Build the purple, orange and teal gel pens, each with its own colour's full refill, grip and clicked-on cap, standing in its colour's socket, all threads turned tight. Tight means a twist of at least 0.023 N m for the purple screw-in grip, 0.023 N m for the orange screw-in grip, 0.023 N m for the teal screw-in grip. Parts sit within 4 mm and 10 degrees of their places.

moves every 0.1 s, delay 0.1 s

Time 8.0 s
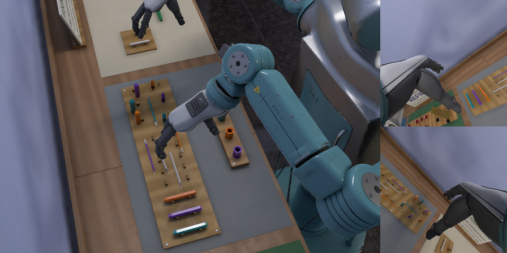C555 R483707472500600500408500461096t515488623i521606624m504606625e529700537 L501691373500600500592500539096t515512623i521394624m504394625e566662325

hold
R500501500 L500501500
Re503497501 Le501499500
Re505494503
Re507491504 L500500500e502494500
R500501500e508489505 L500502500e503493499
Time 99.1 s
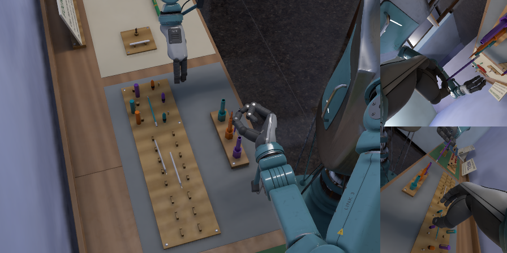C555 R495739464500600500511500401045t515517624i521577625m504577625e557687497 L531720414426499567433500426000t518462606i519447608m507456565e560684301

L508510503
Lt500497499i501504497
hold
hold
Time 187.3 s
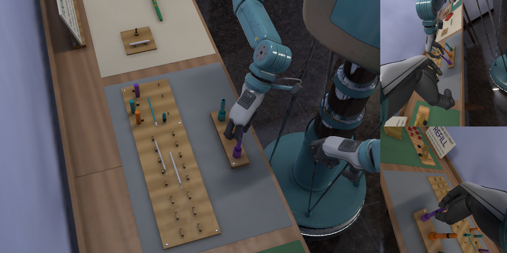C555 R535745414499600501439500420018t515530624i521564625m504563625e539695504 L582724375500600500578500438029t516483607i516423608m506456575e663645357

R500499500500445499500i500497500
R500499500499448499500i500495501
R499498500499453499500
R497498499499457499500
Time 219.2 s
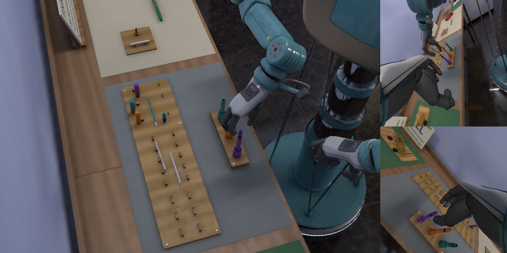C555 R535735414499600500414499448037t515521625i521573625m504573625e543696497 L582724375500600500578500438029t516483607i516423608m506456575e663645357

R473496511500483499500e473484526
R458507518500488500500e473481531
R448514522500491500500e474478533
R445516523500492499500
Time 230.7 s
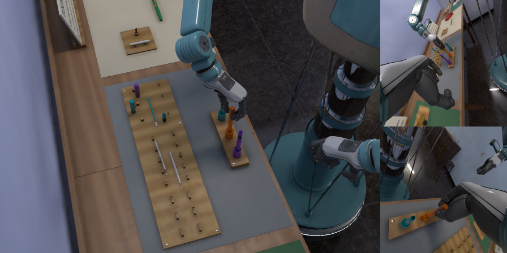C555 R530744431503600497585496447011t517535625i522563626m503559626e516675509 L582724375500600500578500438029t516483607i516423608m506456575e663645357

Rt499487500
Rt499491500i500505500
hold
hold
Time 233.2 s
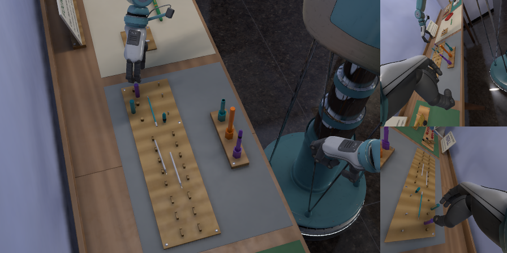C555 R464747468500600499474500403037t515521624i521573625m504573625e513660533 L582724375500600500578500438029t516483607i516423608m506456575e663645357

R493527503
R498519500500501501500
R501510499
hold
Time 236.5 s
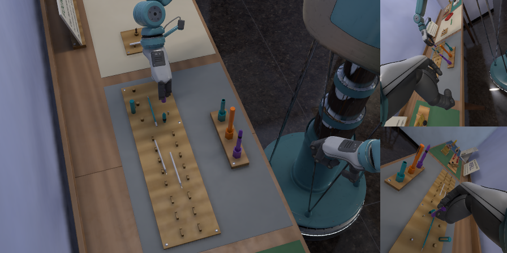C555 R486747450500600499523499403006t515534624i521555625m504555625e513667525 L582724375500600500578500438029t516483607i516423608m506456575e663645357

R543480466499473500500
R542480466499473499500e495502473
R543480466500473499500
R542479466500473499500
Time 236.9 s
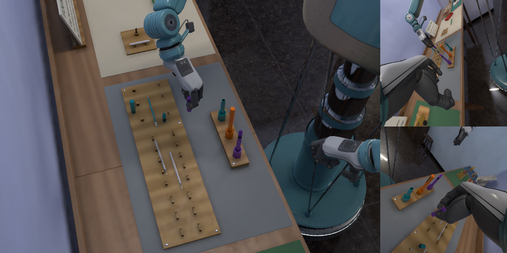C555 R504739436500600499559499419006t515534624i522554625m504555625e512667516 L582724375500600500578500438029t516483607i516423608m506456575e663645357

R543479466500473499500
R542480467500474499500
R539482470500476500500
R535486474500479500500
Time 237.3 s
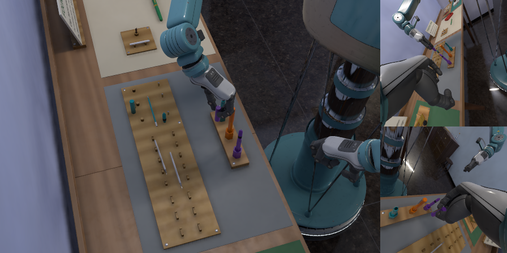C555 R523730421502600499586498449006t515534624i522554625m504555625e512669499 L582724375500600500578500438029t516483607i516423608m506456575e663645356

R527495484499487499500
R518503494500494499500
R509504500500498500500
hold
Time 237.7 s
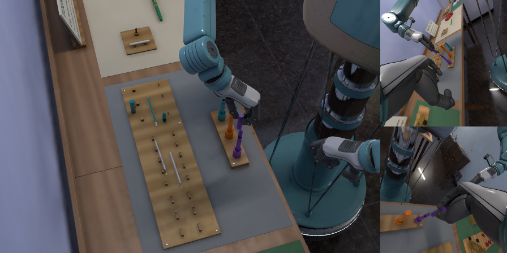C555 R534727414502600500595498468006t515534624i522554625m504555625e514670488 L582724375500600500578500438029t516483607i516423608m506456575e663645356

hold
hold
R500503501499500499500
R500505502498500499500
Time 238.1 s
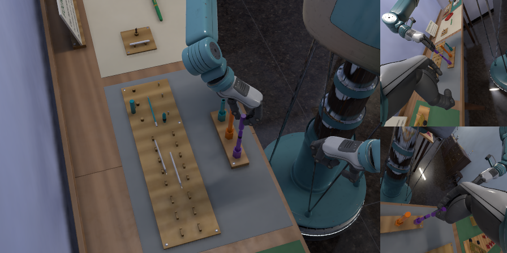C555 R535727414502600499595498469006t515534624i522554625m504555625e515670488 L582724375500600500578500438029t516483607i516423608m506456575e663645356

R500507502498500499500
R500508502
R500510501499500500500
R500512500
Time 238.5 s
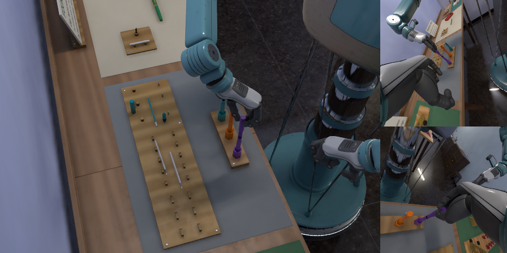C555 R535731415503600497595496469006t515534624i522554625m504555625e515672490 L582724375500600500578500438029t516483607i516423608m506456575e663645356

R500518500e503503497
R500522500
R500520499
R500515500
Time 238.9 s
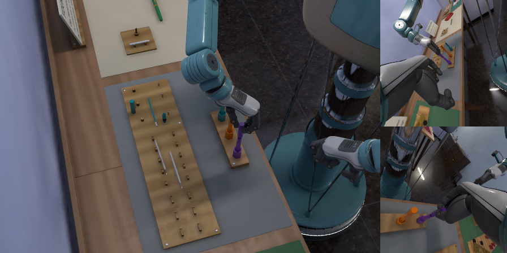C555 R535738415503600497595496469006t515534624i522554625m504555625e517673489 L582724375500600500578500438029t516483607i516423608m506456575e663645356

R500508500
Rt499509498i499495499m501495498
hold
hold
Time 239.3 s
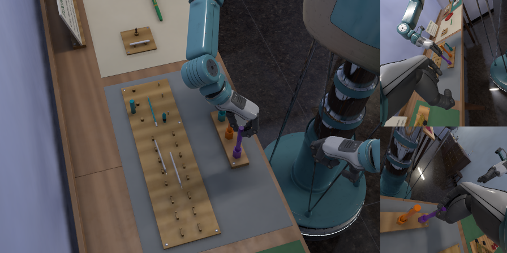C555 R535741415503600497595496469006t515534624i521554625m504555625e518675488 L582724375500600500578500438029t516483607i516423608m506456575e663645357

R500501500t500513496i499493497m501494497
R500503500t502523491i499486494m501490495
R500505500500501500500t504532485i498480490m501487493
R500507500500502500500m500487493
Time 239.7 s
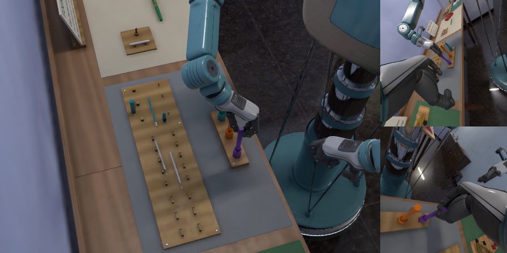C555 R535742415503600496595496469004t515535624i522552625m505556625e518675487 L582724375500600500578500438029t516483607i516423608m506456575e663645356

R500509501500503500500t503532485m500485492
R500511500500503500500i498489495m500482491
R500514500500504500500t504529486i499492496m500481490
R500515499501504500500i498491495m500484492
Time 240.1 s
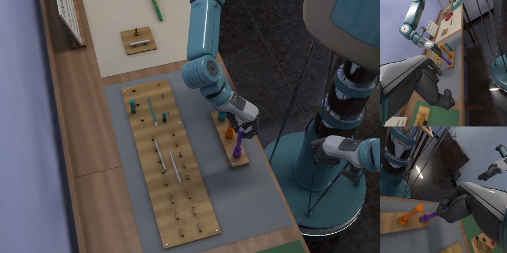C555 R535744415503600496594496465000t515540622i521541620m502558626e519676488 L582724376500600499578500438029t516483607i516423608m506456575e663645357

R502510498
Ri497492495m502485493
R504508499
Ri498489494
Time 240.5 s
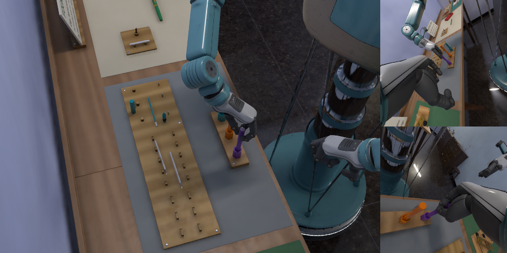C555 R534746416502600495592496462000t514543621i521544621m502561627e519677489 L582724376500600499578500438029t516483607i516423608m506456575e663645357

R502506496t506521490i499491495m503481491
R500499498t506519492i500494497m501482492
R498491501t506517494i500496498m501483493
R499485501t506515495i500497499
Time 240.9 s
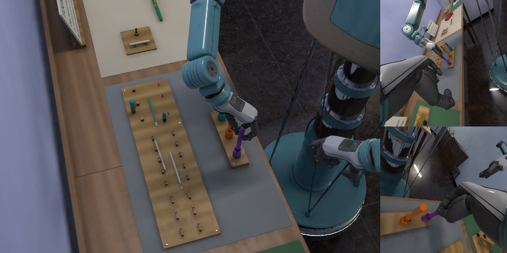C555 R535745416503600496592496462000t511541621i520542621m504563628e519677490 L582724375500600500578500438029t516483607i516423608m506456575e663645357

R500482501t506514495i500498499m501484493
R500489501t506512495
Rt505512495
Rt505511496i499498499
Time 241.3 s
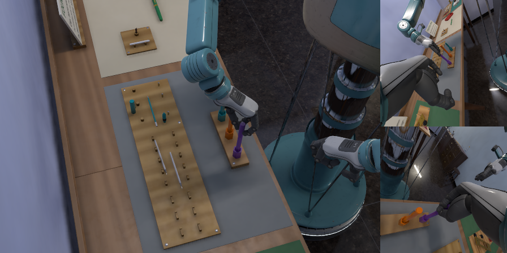C555 R535740416503600496593496462000t512542622i521543621m503563629e517675491 L582724375500600500578500438029t516483607i516423608m506456575e663645356

R500500500
hold
Rm502485493
Rt506511496i500499499
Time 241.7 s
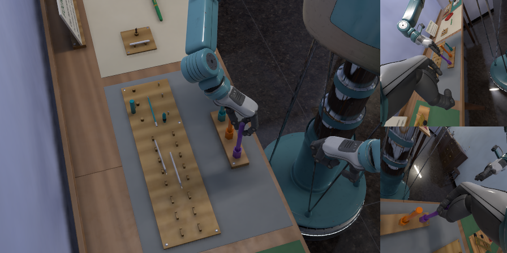C555 R534740416503600497593496462000t511541622i520543621m503563629e517675491 L582724375500600500578500438029t516483607i516423608m506456575e663645356

R501500501
hold
R500500501
hold
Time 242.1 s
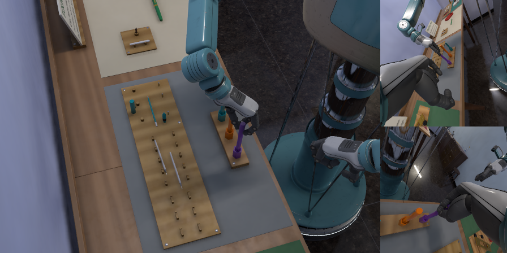C555 R535740416503600496593496462000t511541622i520543621m504563629e517675492 L582724375500600500578500438029t516483607i516423608m506456575e663645356

hold
hold
R500505500
R500510500
R500512500
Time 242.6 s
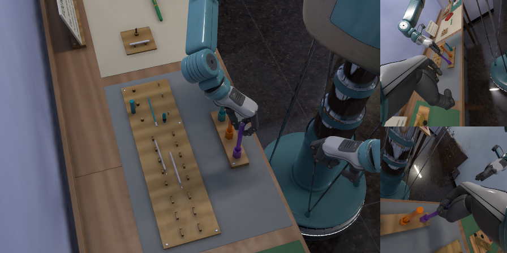C555 R535741416503600497593496462000t511541622i520543621m504563629e517675491 L582724375500600500578500438029t516483607i516423608m506456575e663645357

R500511500
R501507500
hold
R500500500
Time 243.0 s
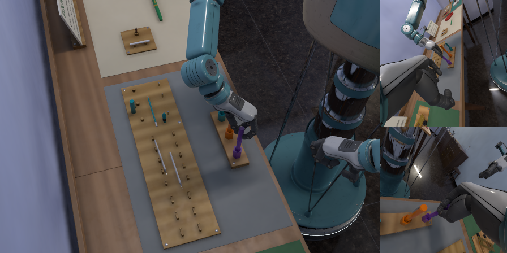C555 R535745416503600497592496462000t511541622i520543621m504563629e519677490 L582724375500600500578500438029t516483607i516423608m506456575e663645356

hold
Rt504508497m500489496
Rt501503499i500499500m500496499
Rt500499500i500501500m500501500
Ri500502500
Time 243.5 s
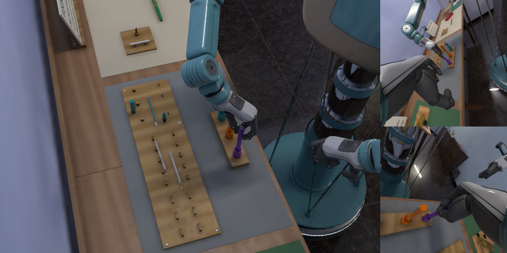C555 R535745416503600497593496462000t510540622i520543621m503564629e519677490 L582724375500600500578500438029t516483607i516423608m506456575e663645357

Rt501498500i500503500m501501499
R500500500t502497500i500504500m501502499
Rt502493501i500510502m501505499
Rt504486502i501518504m500508497
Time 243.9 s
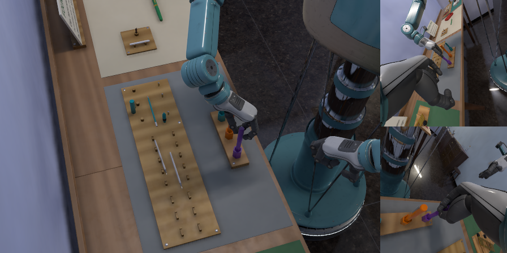C555 R535745416503600497593496462002t510538622i520545620m504567628e519677490 L582724375500600500578500438029t516483607i516423608m506456575e663645357

Rt504481502i501521504m500510497
Rt503483502i501525503m500508498
Rt502490501i500517501
Rt501495500
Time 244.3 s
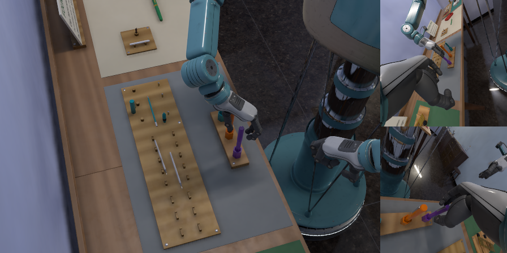C555 R535745416503600497593496462039t514520624i521571625m504577625e519677490 L582724375500600500578500438029t516483607i516423608m506456575e663645357

hold
hold
Rm500499500
hold
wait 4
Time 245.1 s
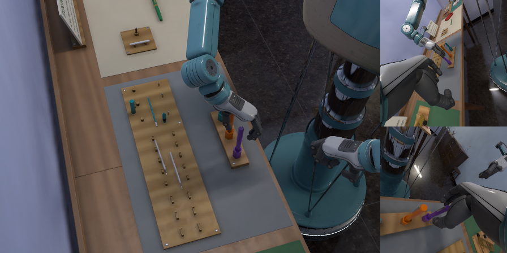C555 R535745416503600497593496462045t515517624i521577625m505577625e519677490 L582724375500600500578500438029t516483607i516423608m506456575e663645357

R500498500
R500489500
R499479500500501500500
R496474501500504500500
R492473502500510500500
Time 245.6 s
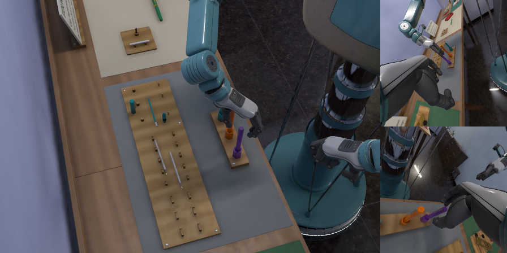C555 R535740416503600497592496462045t515517624i521577625m505577625e517675492 L582724375500600500578500438029t516483607i516423608m506456575e663645357

R483476505501521500500e487486525
R476480508502531501500
R473482509502534501500
R474484508502533500500
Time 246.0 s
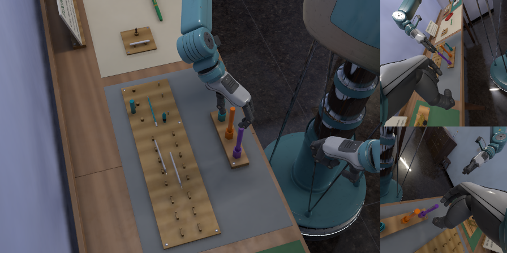C555 R528730418501600498578498437045t515517624i521577625m505577625e512670502 L582724375500600500578500438029t516483607i516423608m506456575e663645357

R479487506501526500500
R486491504501519500500
R493495502500510500500
R498499501500503500500
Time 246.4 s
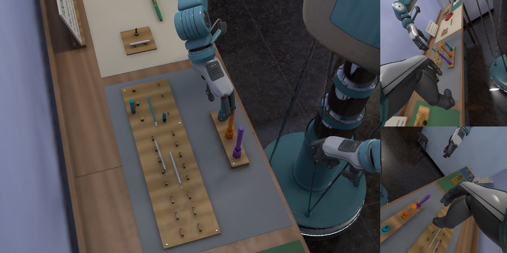C555 R519724421500600500548500412045t515517624i521577625m505577625e510666511 L582724375500600500578500438029t516483607i516423608m506456575e663645357

R500500500
hold
hold
Rt501497501i500504501m500496498
Rt500488502i498514502m500482488
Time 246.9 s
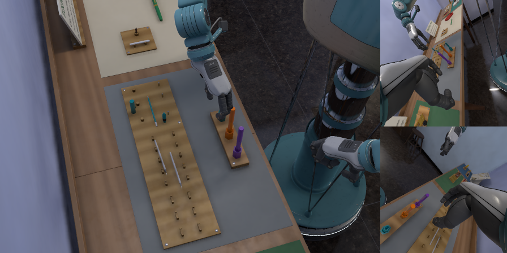C555 R518724421500600500545500411045t515517624i521577625m505577625e510665512 L582724375500600500578500438029t516483607i516423608m506456575e663645357

Rt500479501i496521501m501469468
Rt500476498i495521498m501472459
Rt500482497i496515497m502485465
Rm501498481
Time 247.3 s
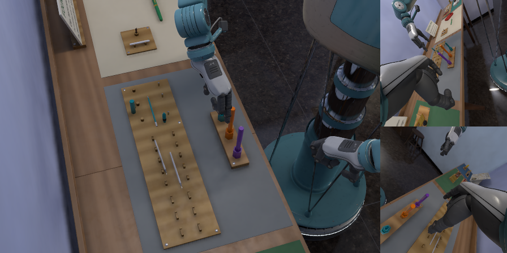C555 R518724421500600500545500411062t515495625i517600626m505545590e510665512 L582724375500600500578500438029t516483607i516423608m506456575e663645357

Ri499506498m501499491
Rm500500495
hold
hold
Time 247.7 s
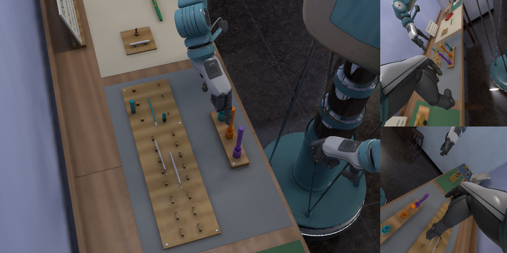C555 R518724421500600500545500411071t515488623i515605624m506544575e510665512 L582724375500600500578500438029t516483607i516423608m506456575e663645357

Rt500507501i500497501
Rt500511502i500492502
Rt500514501i500489502
Rt500512498i500488501
Rt500510493i500489495
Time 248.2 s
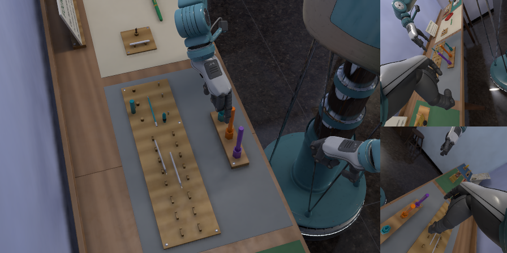C555 R518724421500600500546500411055t515500625i515596626m506544574e510665512 L582724375500600500578500438029t516483607i516423608m506456575e663645357

Rt500510486i500490491
Rt501510484i500490484
Rt501510488i501490486
Rt501512494i501490491
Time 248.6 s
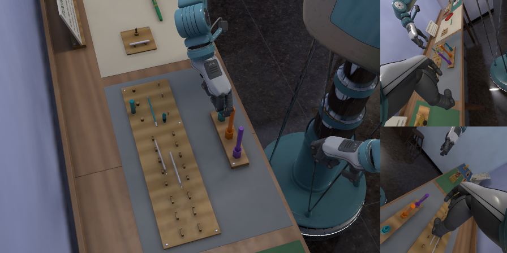C555 R518724421500600500545500411034t516514610i515581614m506544574e510665512 L582724375500600500578500438029t516483607i516423608m506456575e663645357

Rt501510498i501490497
Rt501512499i501490499
Ri501489500
Ri501495500
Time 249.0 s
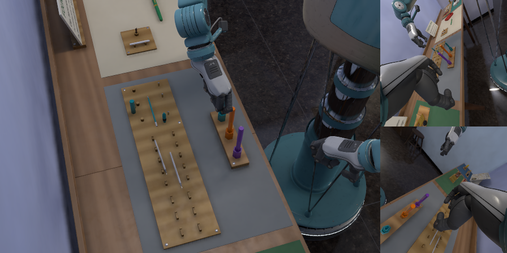C555 R518724421500600500545500411015t517527607i517569608m506544574e510665512 L582724375500600500578500438029t516483607i516423608m506456575e663645357

Rt501502500i501495500
Rt500496500i500498499
Rt500497499i501494498m500500498
Rt500501500i500499500m500499500
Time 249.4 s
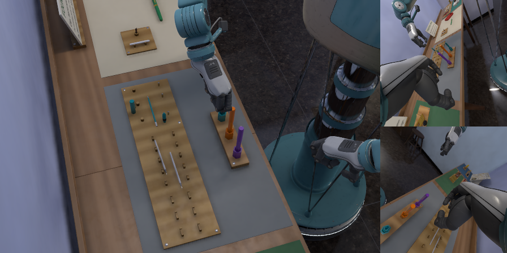C555 R518724421500600500545500411010t517529607i518563608m506544574e510665512 L582724375500600500578500438029t516483607i516423608m506456575e663645357

Rm500500501
Rt500502500i499501500m500500501
Rt500503498i500496498m500501499
Rt500501500i499500500m500501500
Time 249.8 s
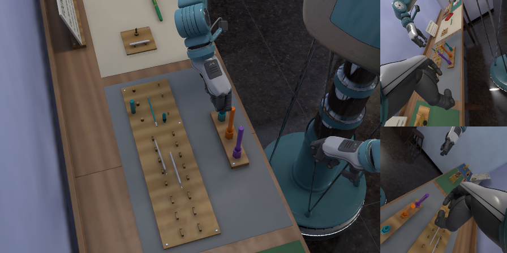C555 R518724421500600500545500411007t517530606i518562607m506543574e510665512 L582724375500600500578500438029t516483607i516423608m506456575e663645357

Rt500502500i500498500
Rt500500501i499502501m500500501
Ri500501500
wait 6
R499501501500501500500
R492506506499508498500
R485513513499516496500
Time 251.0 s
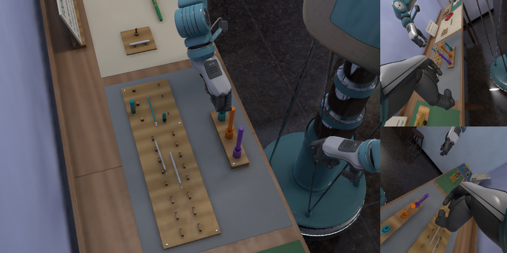C555 R518724422500600500545500411006t517532606i518562607m506544574e510665512 L582724375500600500578500438029t516483607i516423608m506456575e663645357

R476521521498524494500
R470526525497531493500
R466529529496535492500
R464530530496538492500
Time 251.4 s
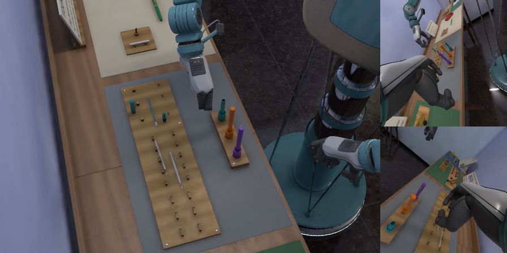C555 R509732429507600496513495401006t517532606i518562607m506544574e512665522 L582724375500600500578500438029t516483607i516423608m506456575e663645357

R463532531496539492500
R463532532496538491500
R464532531496538491500
R464532531496539492500
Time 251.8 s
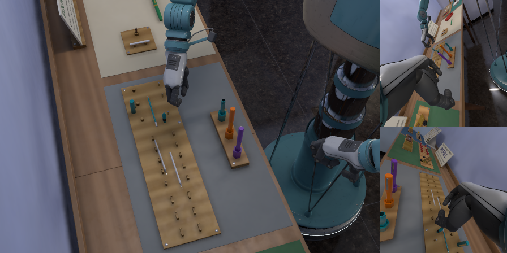C555 R494745442515598484458491410006t517532606i518562607m506544574e516667532 L582724375500600500578500438029t516483607i516423608m506456575e663645357

R464532532496539492500
R464532532497538492500
R468532528497534493500
R475531523498528494500
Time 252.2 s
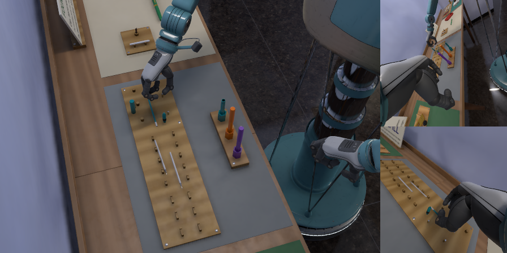C555 R479758454514594470416495447006t517532606i518562607m506544574e528679535 L582724375500600500578500438029t516483607i516423608m506456575e663645357

R485526514499517496500
R494520506500508498500
R499512500
R500505499
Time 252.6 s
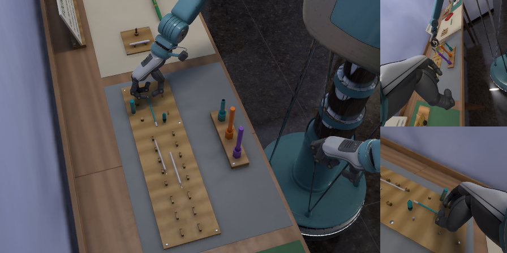C555 R472769461511593464404501472006t517532606i518562607m506544574e533686529 L582724375500600500578500438029t516483607i516423608m506456575e663645357

hold
hold
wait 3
R500500499
hold
